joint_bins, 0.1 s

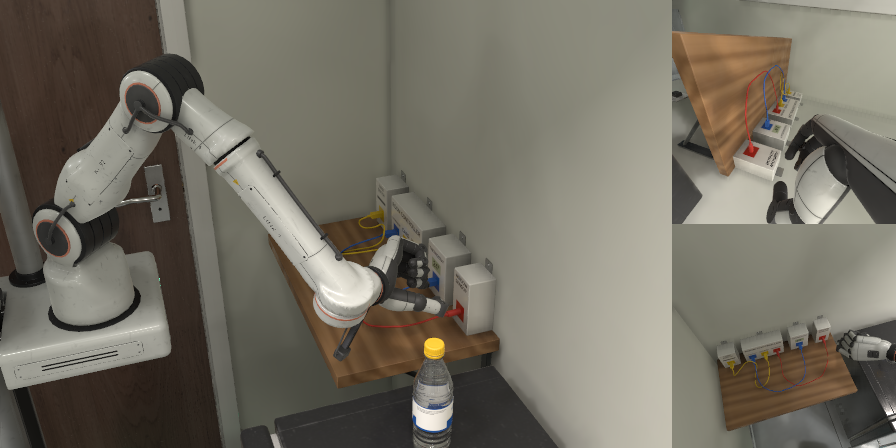R joints 41 35 106 -74 -81 -8, 672 -213 152, 89 0 -45, 0 100 1, 25, tips 23 34 155, 24 99 156, 9 61 105, -14 57 93, -30 56 84. Torso joints 578. Base. Camera 176 -1283 936, 24 85 -47, 95 -30 -4

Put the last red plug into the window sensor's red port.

128 128 128 128 128 128 47 128 128 128 128 128 128 128 128 128 128 128 128 128 128 128 128 128 128 128
